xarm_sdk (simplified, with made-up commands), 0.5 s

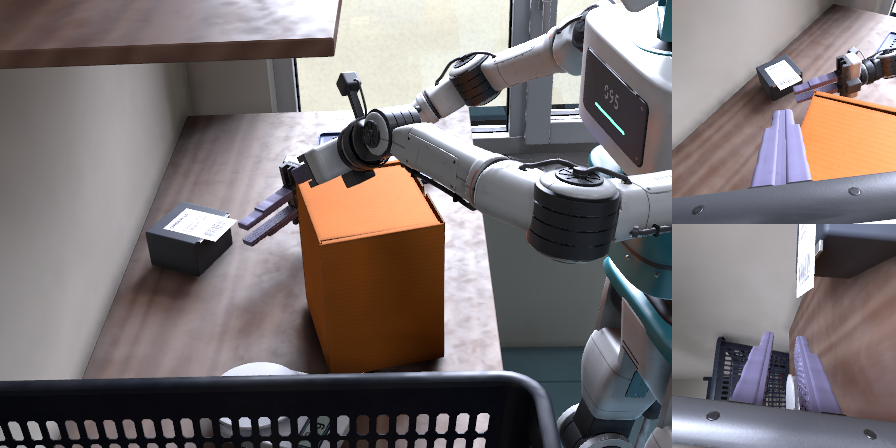R 654 -340 91, 78 62 -9, -12 1 -99, 24. L 571 -117 320, 39 -72 -57, -87 -49 1, 0. Base. Camera 693 1160 1045, -11 -84 -54, -98 17 -6
right.set_servo_cartesian([654.0, -340.3, 91.2, -95.2, 4.5, -52.1])
right.set_gripper_position(159)
left.set_servo_cartesian([570.8, -117.2, 320.2, 179.1, -55.0, -60.1])
left.set_gripper_position(0)
base.move(0.0, 0.0, 0.0)

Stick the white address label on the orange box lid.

right.set_servo_cartesian([656.8, -365.5, 78.0, -92.0, 5.8, -58.8])
left.set_servo_cartesian([570.9, -117.3, 319.9, 179.4, -55.0, -60.2])
left.set_gripper_position(1)
